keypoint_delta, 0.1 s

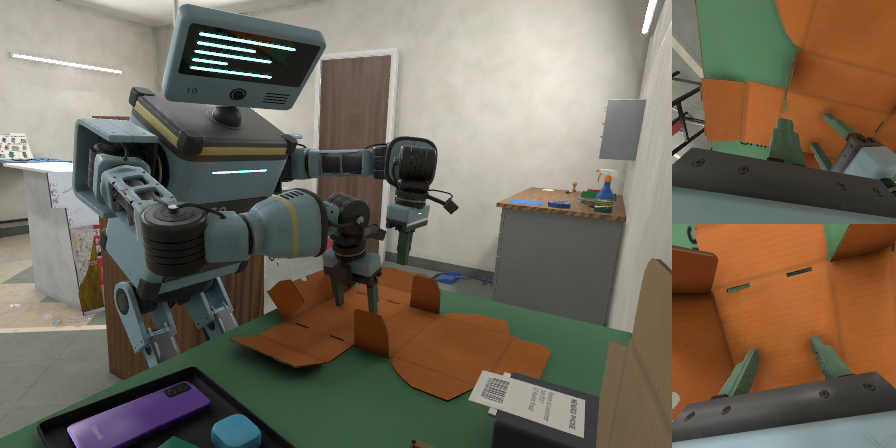R 57 341 845, 15 96 22, 83 0 -56, 72. L 156 252 897, -6 100 4, -57 0 -82, 0. Base. Camera 358, 1 20 98, 100 -4 0

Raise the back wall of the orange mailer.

R500509501496499503503500497 L537501474504500492509500499 B500500500
